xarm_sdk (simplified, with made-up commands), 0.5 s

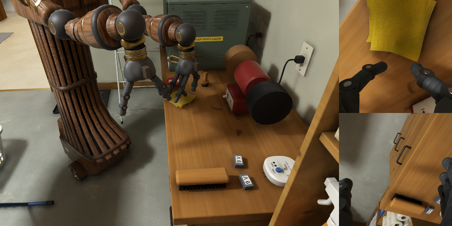R 752 -198 172, 9 3 -100, 25 97 5, 126, tips 0 -76 145, 23 74 146, 0 73 147, -23 75 147. L 708 87 63, 9 1 -100, 4 100 1, 34, tips 0 32 145, 23 -103 129, 0 -20 147, -23 -101 130. Camera 1242 -628 600, -54 60 -59, 75 66 -1
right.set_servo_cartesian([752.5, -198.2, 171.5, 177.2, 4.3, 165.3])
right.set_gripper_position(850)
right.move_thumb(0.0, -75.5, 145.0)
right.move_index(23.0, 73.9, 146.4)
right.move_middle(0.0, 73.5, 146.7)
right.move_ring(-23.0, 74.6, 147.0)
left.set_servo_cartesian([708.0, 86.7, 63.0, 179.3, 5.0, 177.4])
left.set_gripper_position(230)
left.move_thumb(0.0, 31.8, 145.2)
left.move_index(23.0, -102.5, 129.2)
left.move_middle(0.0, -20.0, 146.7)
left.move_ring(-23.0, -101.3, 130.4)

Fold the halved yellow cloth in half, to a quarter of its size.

right.set_servo_cartesian([752.3, -198.1, 171.2, 177.2, 4.3, 165.3])
right.move_thumb(0.0, -75.2, 144.7)
right.move_index(23.0, 73.7, 146.5)
right.move_middle(0.0, 73.8, 146.6)
right.move_ring(-23.0, 73.6, 146.4)
left.set_servo_cartesian([706.1, 69.9, 61.3, 179.3, 3.8, 176.9])
left.set_gripper_position(67)
left.move_thumb(0.0, 15.6, 142.7)
left.move_index(23.0, -101.4, 130.4)
left.move_middle(0.0, -5.7, 142.8)
left.move_ring(-23.0, -102.3, 129.4)
